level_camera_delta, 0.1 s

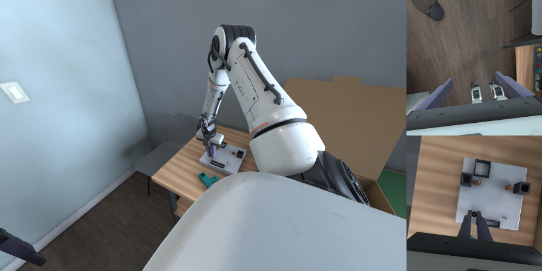R 46 522 569, 10 98 18, 88 0 -48, 15. L -402 399 32, 0 100 0, 50 0 87, 128. Base. Head -60 34. Camera 591, 0 57 82, 100 0 0

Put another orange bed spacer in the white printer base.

R500505500500500500492 L500500500 B500500500 E501500
